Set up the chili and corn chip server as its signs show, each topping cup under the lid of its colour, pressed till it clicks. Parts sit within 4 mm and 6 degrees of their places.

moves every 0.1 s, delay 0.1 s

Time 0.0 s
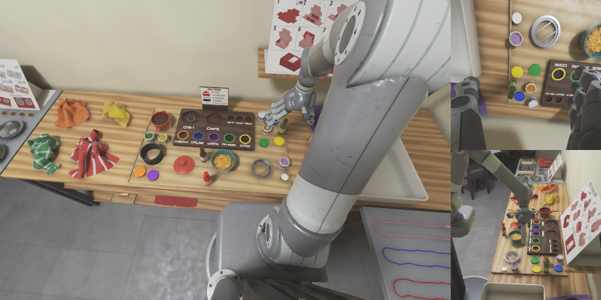C560 R570655378500600500400500504152t500408676i530590678m500590678r470590678e547528301

hold
B500500498
B500500492
B500500483
B500500475
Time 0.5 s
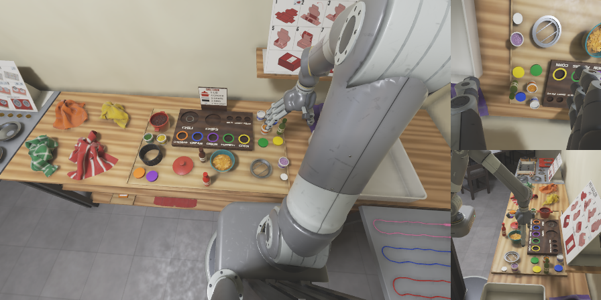C560 R570655378500600500400500504152t500408676i530590678m500590678r470590678e547528301

R501500500 B500500468
B500500461
R501500500 B500500453
B500500447
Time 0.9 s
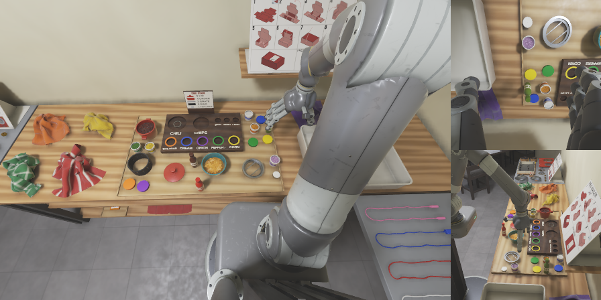C560 R570655378500600500400500504152t500408676i530590678m500590678r470590678e547528301

B500500441
B500500436
B500500432
R501500499 B500500428
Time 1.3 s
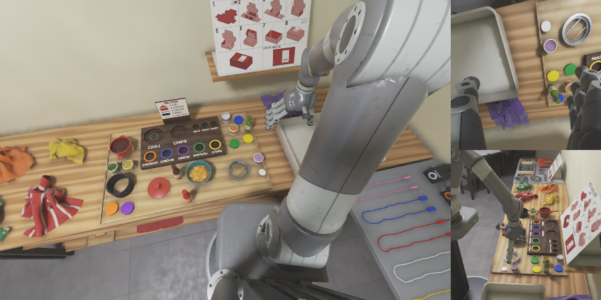C560 R570656378500600500400500504152t500408676i530590678m500590678r470590678e547528301

B500500424
B500500422
B500500421
B500500420
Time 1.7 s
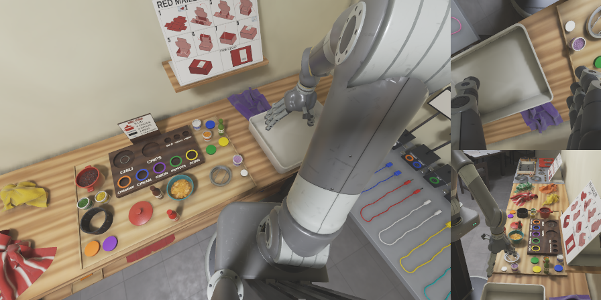C560 R570656378500600500400500504152t500408676i530590678m500590678r470590678e547528301

B500500420
B500500420
B500500422
B500500425
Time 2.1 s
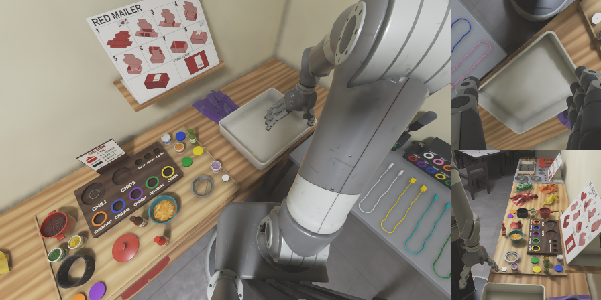C560 R570656378500600500400500504152t500408676i530590678m500590678r470590678e547528301

B500500428
B500500432
B500500437
B500500442
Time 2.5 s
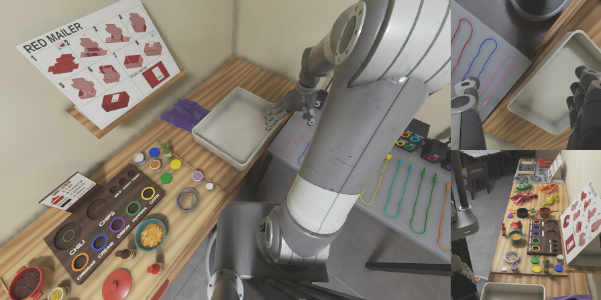C560 R570656378500600500400500504152t500408676i530590678m500590678r470590678e547528301

B500500448
B500500454
R499500500 B500500461
B500500468
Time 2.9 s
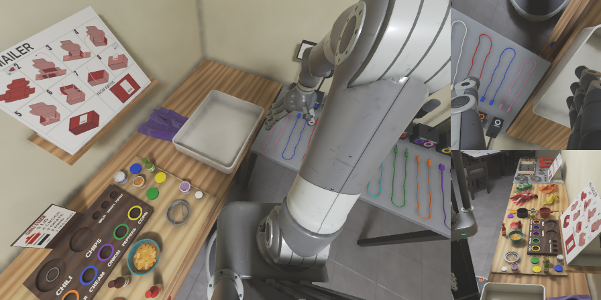C560 R570656378500600500400500504152t500408676i530590678m500590678r470590678e547528301

B500500476
B500500484
R499499501 B500500493
B495500499
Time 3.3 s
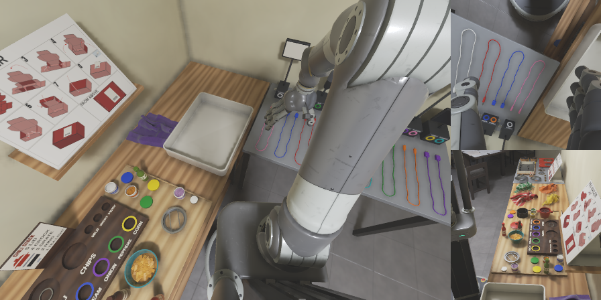C560 R570655378500600500400500504152t500408676i530590678m500590678r470590678e547528301

R499500500 B482500501
B467500501
B456500500
B454500500
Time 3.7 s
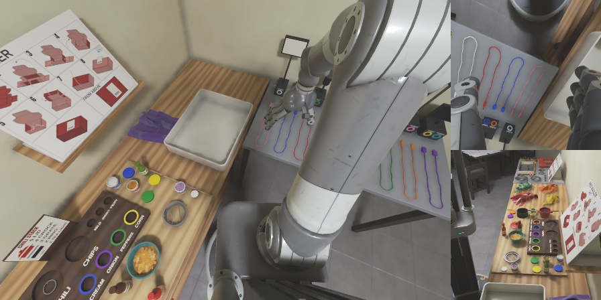C560 R570655378500600500400500504152t500408676i530590678m500590678r470590678e547528301

B461500501
B474500501
B489500501
B499500508
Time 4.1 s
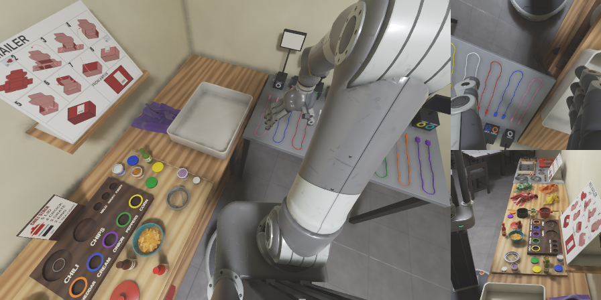C559 R570655378500600500400500504152t500408676i530590678m500590678r470590678e547528302

B502500520
B501500533
R498499499 B500500545
B500500555
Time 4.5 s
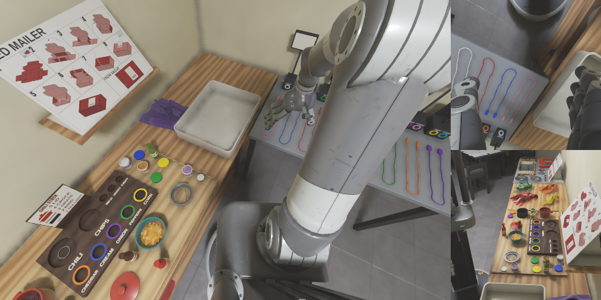C560 R569655378500600500400500504152t500408676i530590678m500590678r470590678e547528301

B500500563
R499500500 B500500569
B500500572
B500500573
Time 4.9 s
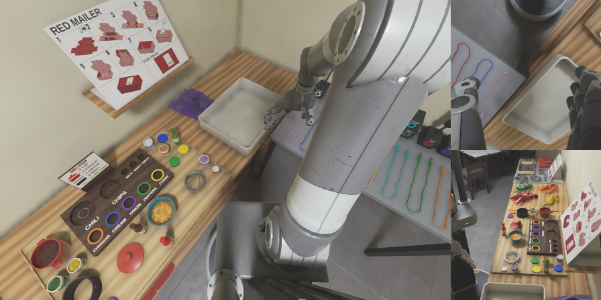C560 R569655378500600500400500504152t500408676i530590678m500590678r470590678e547528301

B500500572
B500500567
B500500561
B500500552
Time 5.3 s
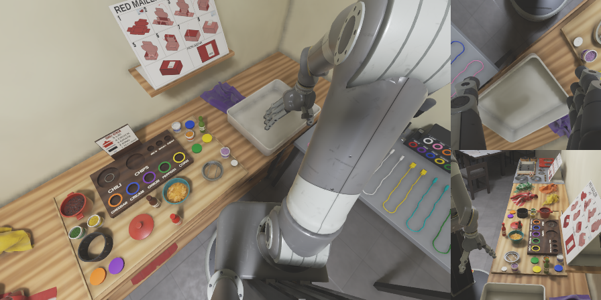C560 R569655378500600500400500504152t500408676i530590678m500590678r470590678e547528301

R501500500 B500500542
B500500530
B500500517
R502500500
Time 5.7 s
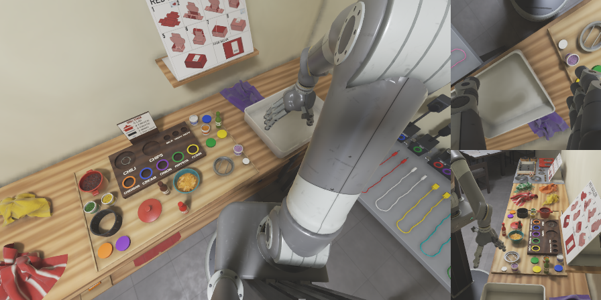C560 R569655378500600500400500504152t500408676i530590678m500590678r470590678e547528301

hold
hold
hold
hold
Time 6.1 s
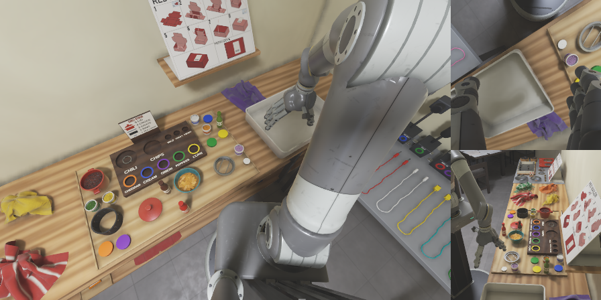C560 R570655378500600500400500504152t500408676i530590678m500590678r470590678e547528301

Ri500501499r500501499
Ri500509496r500509496
Ri500517491r500517491
Ri500523487r500523487
Ri500519488r500519488
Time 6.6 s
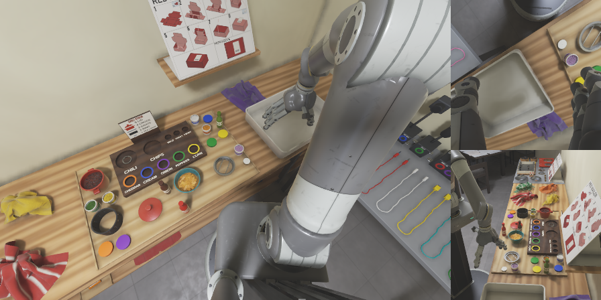C560 R570655378500600500400500504152t500408676i530605671m500590678r470605671e547528301

Ri500515489r500515489
Ri500510492r500510492
Ri500507495r500507495
Ri500503498r500503498
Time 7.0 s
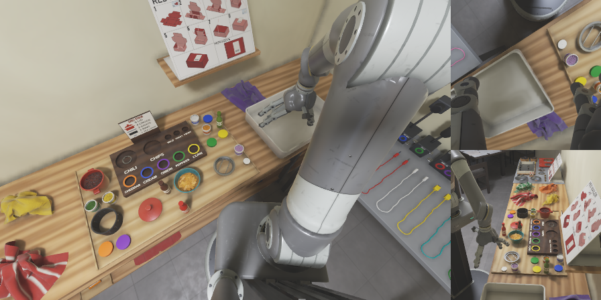C560 R570655378500600500400500504152t500407676i530621659m500590678r470621659e547528301

R499501500500501500500t500507500i500504497m500494500r500504497
R497503500500502500500t500512500m500488500
R493506500500504500500t500511500m500489500
R490508501500507500500t500510499m500490499
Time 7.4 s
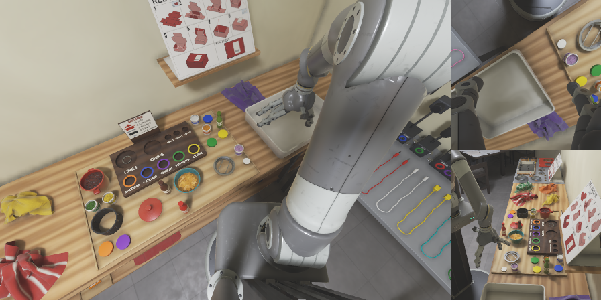C560 R568657378500600500400500508139t500418677i530624657m500579679r470624657e547528302

R489510501500509500500t500508499m500490499
R487513501500511500500t500507500m500489500
R483516500500513500500t500506500m500488500
R481518501500516500500t500507500m500488500
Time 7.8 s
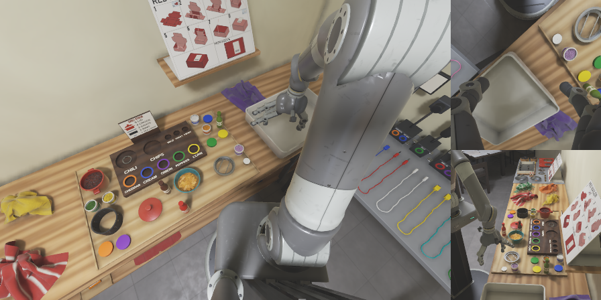C560 R562663378500600500403500525118t500426676i530625657m500567678r470625657e544530305

R479519502500517500500t500507500m500488500
R477520501500517500500t500508499m500488500
R476521501501517500500t500508499m500488500
R477521501501517500500t500509500m500488500
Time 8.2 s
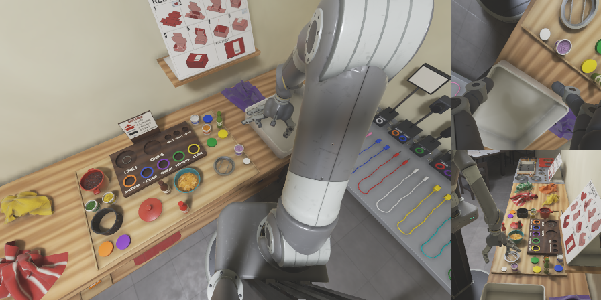C560 R552672379500600500413500550095t500434676i530625657m500552678r470625657e540533311

R477521501500517500500t500509500m500489500
R477521501500517500500t500510500m500495500
R477521502501517501500t500510500m500496500
R477522502501517501500t500510500
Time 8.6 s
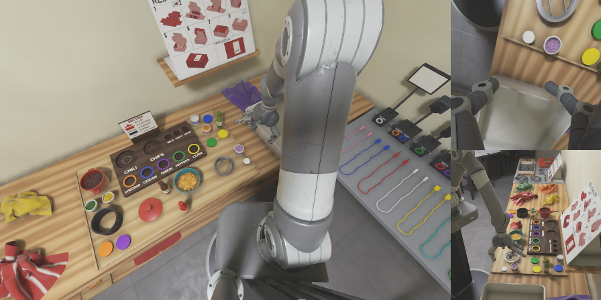C560 R541682380500600500430500572076t500444676i530625657m500543678r470625657e533537317

R478522501500517500500t500511500
R478522501500517500500t500505500i500499501m500491499r500499501
R478522502501517500500t500501500i500501500m500499500r500501500
R479522501501517500500t500503500i500500501m500496500r500500501
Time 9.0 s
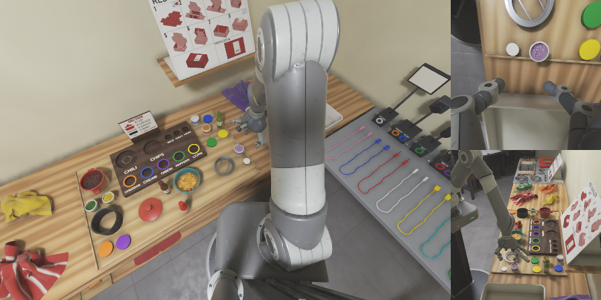C560 R531692381500600500452500588062t500452676i530625657m500538678r470625657e525543323

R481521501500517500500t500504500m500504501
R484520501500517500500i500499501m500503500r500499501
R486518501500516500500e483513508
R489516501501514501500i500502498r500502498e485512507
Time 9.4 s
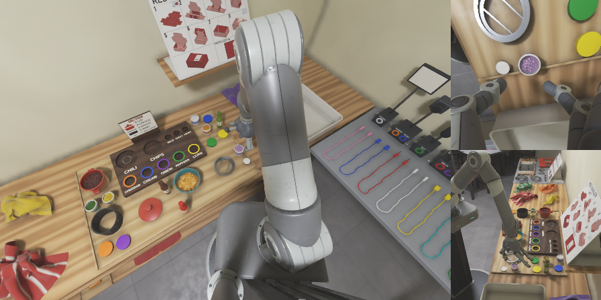C560 R524701381501600499477501597062t500455676i530623658m500541678r470623658e517549328

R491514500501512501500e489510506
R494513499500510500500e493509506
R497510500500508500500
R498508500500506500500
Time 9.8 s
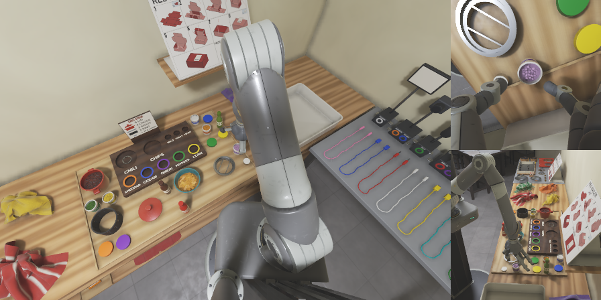C560 R521707381500600499494501600063t500456676i530623659m500541678r470623659e513553330

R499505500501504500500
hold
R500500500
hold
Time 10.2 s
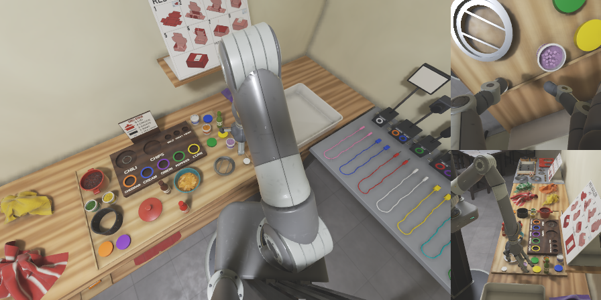C560 R521708381500600500497500600063t500456676i530623659m500542678r470623659e513554331

hold
R496499504
R491498508
R486496513
R482496517
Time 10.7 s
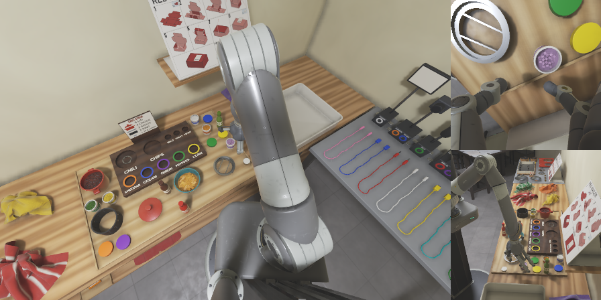C560 R518707384500600500497500600063t500456676i530623659m500542678r470623659e510555331

R481497519
R482500517
R488504511
R493506506
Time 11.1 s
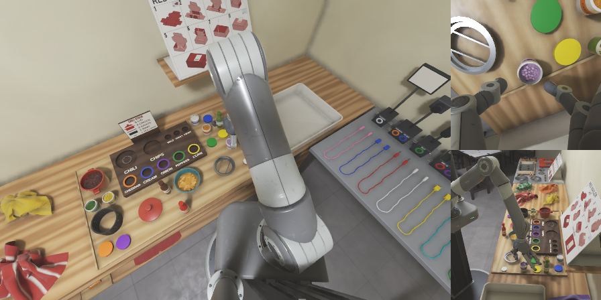C560 R510707391500600500497500600063t500456676i530623659m500542678r470623659e506559332

hold
hold
hold
R500500500
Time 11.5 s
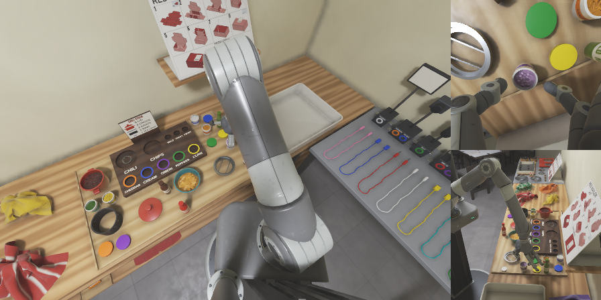C560 R509708392500600500497500600063t500456676i530623659m500542678r470623659e505560333

R500501500
R500504500
R500507500
R500511500
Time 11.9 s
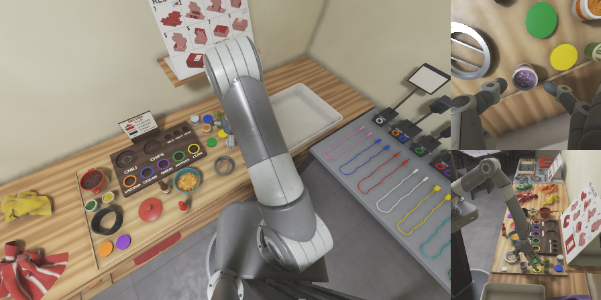C560 R509709392500600500497500600063t500456676i530623659m500542678r470623659e505561334

R500513500
R501512500
R501510500t500504500i500502498m500496500r500502498
R500508500t500505500m500495500
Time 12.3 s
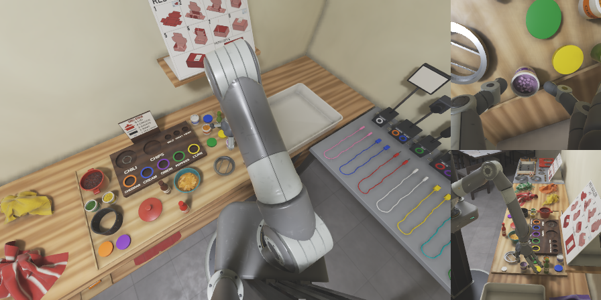C560 R509715392500600500497500600062t500456676i530623659m500542678r470623659e505565336

R500505500t500505500
R500502500t500505500m500495500
Rt500505500m500495500
Rt500505500m500495500
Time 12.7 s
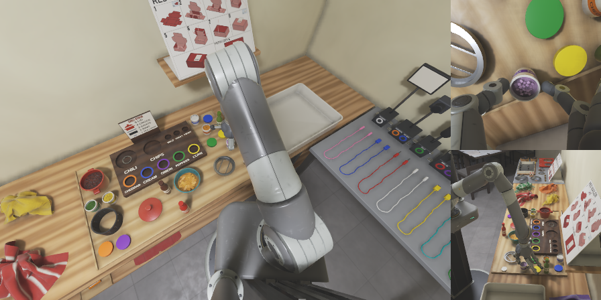C560 R509717392500600500497500600052t500461676i530622659m500536678r470622659e505566337

Rt500501500m500495500
Rt500502500m500498500
Rt500505499i500500499m500494499r500500499
Rt500506498i500496503m500493498r500496503
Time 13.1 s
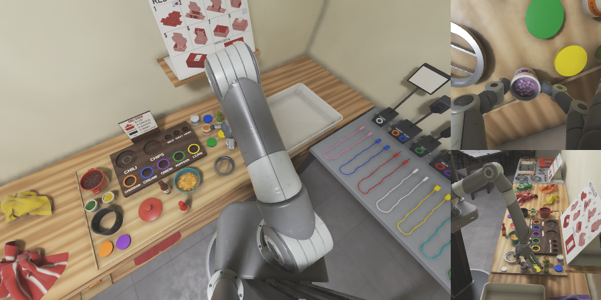C560 R509717392500600500497500600048t500463676i530622660m500533678r470622660e505566337

Rt500507498i500494505m500492498r500494505
Ri500495504r500495504
Ri500497502m500492498r500497502
R500499500
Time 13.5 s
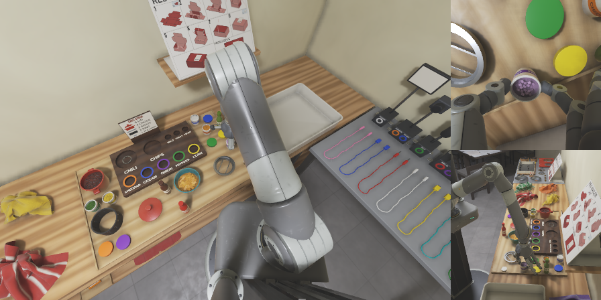C560 R509717392500600500497500600046t500464676i530612667m500533678r470612667e505566337

R500494499i500499500r500499500
R498488497
R494483489
R488480480
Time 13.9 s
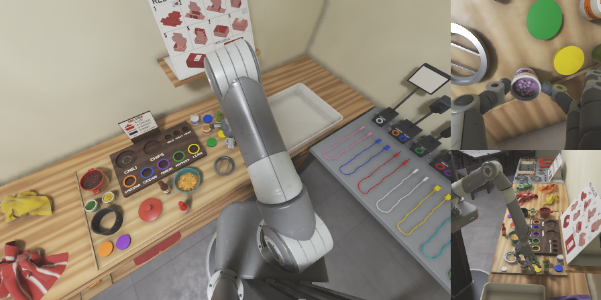C560 R508712390500600500497500600046t500464676i530606672m500533678r470606672e505562334

R480479472
R475479466
R470479464499500500500
R467479464e483481465
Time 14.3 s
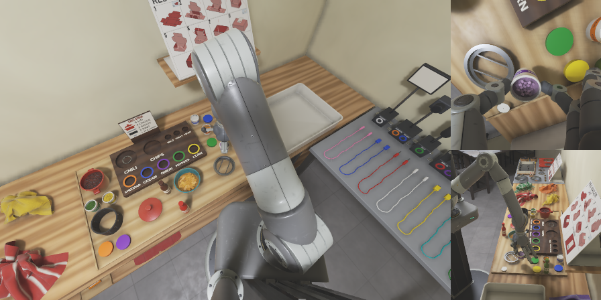C560 R497703376500600501497499600046t500464676i530605672m500533678r470605672e500551321

R465479466
R463479469
R461479473
R458480477
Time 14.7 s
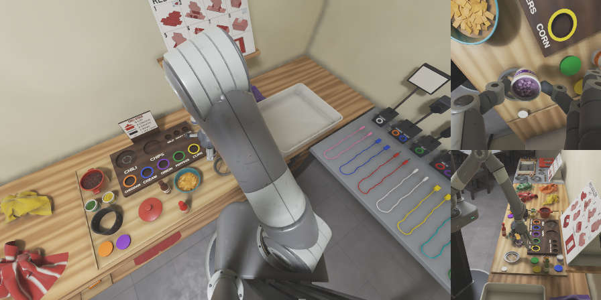C560 R480693362500600500497500600046t500464676i530605672m500533678r470605672e494544305

R455482480
R453484484
R451486489
R449489494
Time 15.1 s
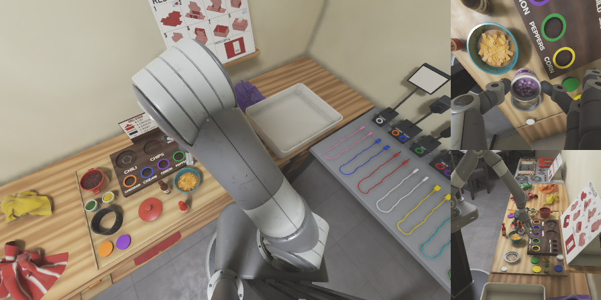C560 R459686355500600500498500600046t500464676i530605672m500533678r470605672e487543295

R448494499e477514491
R448499503
R449506506
R453513509
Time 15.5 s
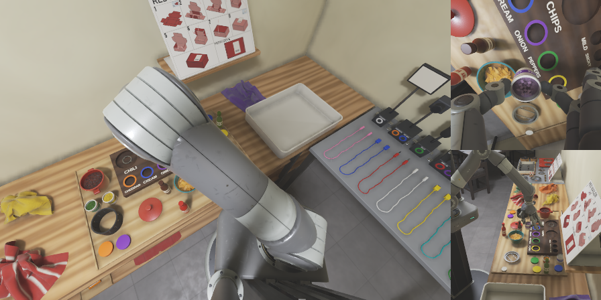C560 R436685356501600500498500600046t500464676i530605672m500533678r470605672e476552293

R460523510
R468530510
R480532508
R489530505
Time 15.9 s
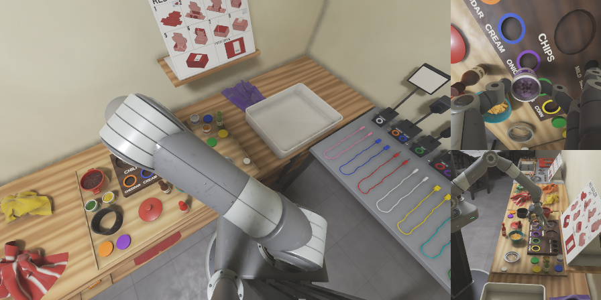C560 R421698360501600499497501600046t500464676i530605672m500533678r470605672e467567298

R495526502
R498520501
R500511501
hold
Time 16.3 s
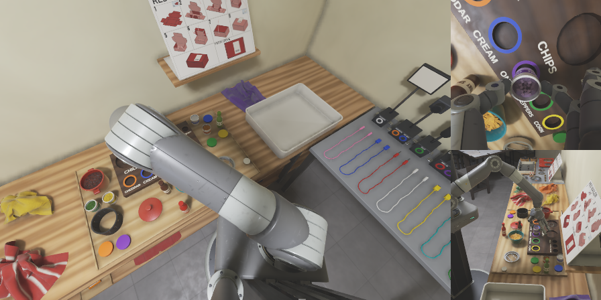C560 R419707360500600500497500600046t500464676i530605672m500533678r470605672e464573301

R501499500
hold
R501500500
R501503500502500500500
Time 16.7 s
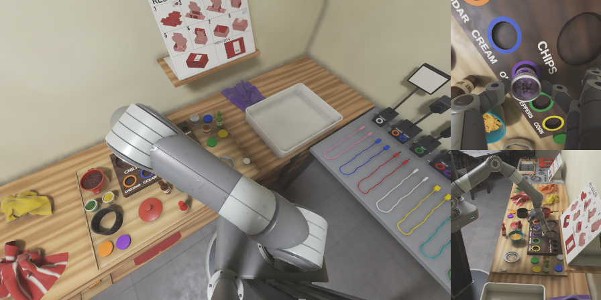C560 R419707360500600500497500600046t500464676i530605672m500533678r470605672e464573301

R500506500
R500509499501500500500
R500510500501500500500
R501510500
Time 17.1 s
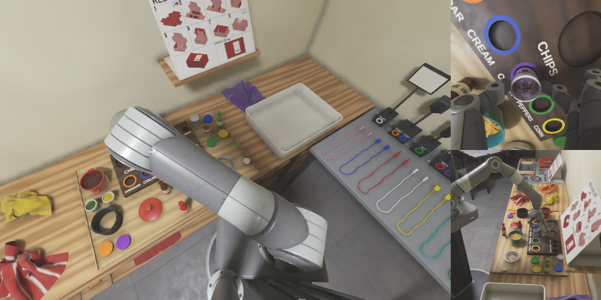C560 R419711360500600502497498600046t500464676i530605672m500533678r470605672e463575300

R500508499
R500506500
R501504501
R501502500
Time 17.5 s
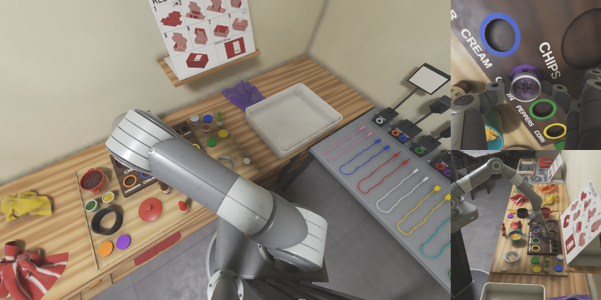C560 R419714360500600502497498600046t500464676i530605672m500533678r470605672e462577301

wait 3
Rt500502500i500503498m500495499r500503498
R500499500t500500501i500501500m500500501r500501500
Rt500498500m500502500
Rt500497500m500503500
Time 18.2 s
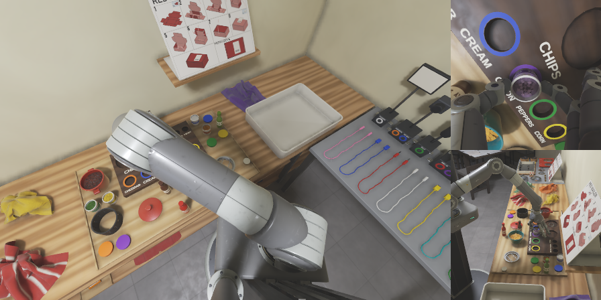C560 R419714360500600502497498600048t500463676i530605672m500534679r470605672e462577301

Rt500496499i500500501m500504499r500500501
Rt500494500i500506496m500506500r500506496
Ri500512491m500505500r500512491
Ri500513490r500513490
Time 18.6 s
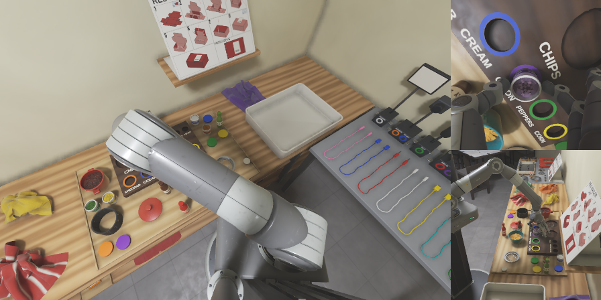C560 R419714360500600502497498600057t500459676i530608670m500539678r470608670e462577301

R500499500i500512491r500512491
R500493500i500509493r500509493
R501486500i500506495r500506495
R502482500500501501500i500503497r500503497
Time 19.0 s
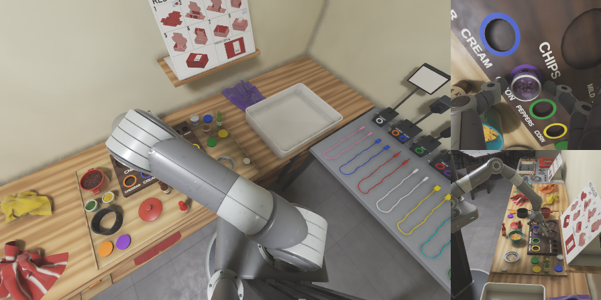C560 R419712360500600502497498600061t500457676i530623659m500541678r470623659e463574300

R504484501500501502500
R512487505500502503500i500503497r500503497
R522491509499503503500i500504496r500504496e513485506
R532494515499504504500
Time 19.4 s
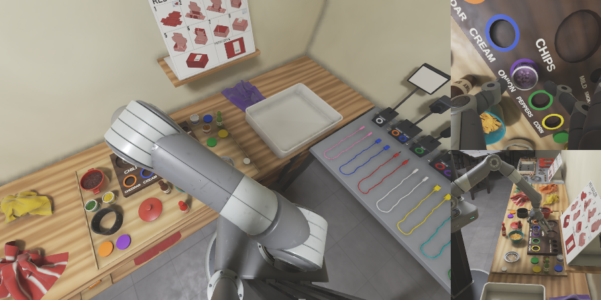C560 R423705362497600503500497600061t500457676i530621660m500541678r470621660e468568302

R539497520500505506500i500505496r500505496
R543499525500506507500
R544500530500506508500i500503497r500503497
R541500535500506508500
